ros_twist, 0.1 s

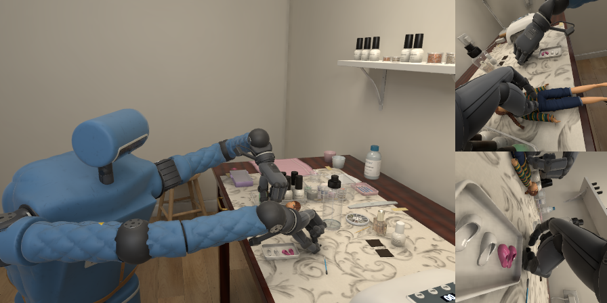R 753 271 6, 55 36 -75, -31 93 21, 4, tips 18 32 108, 25 61 109, 6 44 75, -13 40 66. L 557 346 37, -7 -20 -98, -97 25 2, 0, tips 17 -35 123, 24 -55 123, 6 -44 66, -13 -42 59. Camera 1024 -525 502, -56 78 -28, 82 58 -1

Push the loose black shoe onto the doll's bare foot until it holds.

right_twist: {linear: {x: 0.000, y: 0.000, z: 0.000}, angular: {x: 0.00, y: 0.00, z: 0.00}}
right_gripper: {position: 0.000}
right_thumb: {thumb_x: 0.000, thumb_y: 0.015, thumb_z: 0.002}
right_index: {index_x: 0.000, index_y: -0.010, index_z: 0.000}
right_middle: {middle_x: 0.000, middle_y: 0.000, middle_z: 0.000}
right_ring: {ring_x: 0.000, ring_y: 0.000, ring_z: 0.000}
left_twist: {linear: {x: 0.000, y: 0.000, z: 0.000}, angular: {x: 0.00, y: 0.00, z: 0.00}}
left_gripper: {position: 0.000}
left_thumb: {thumb_x: 0.000, thumb_y: -0.009, thumb_z: 0.002}
left_index: {index_x: 0.000, index_y: 0.000, index_z: 0.000}
left_middle: {middle_x: 0.000, middle_y: 0.000, middle_z: 0.000}
left_ring: {ring_x: 0.000, ring_y: 0.007, ring_z: 0.015}
